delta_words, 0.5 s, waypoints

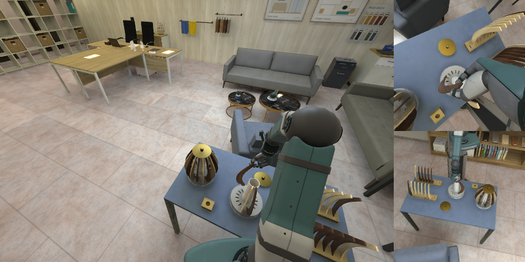R 315 705 508, -59 80 10, 79 60 -13, 6, tips 15 32 124, 15 61 125, 7 45 63. Base. Camera 1820, 0 66 75, 100 0 0

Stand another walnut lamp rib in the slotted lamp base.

R left 68 down 4 near 100 ccw 40 close 6t501515496i502486495m500499501
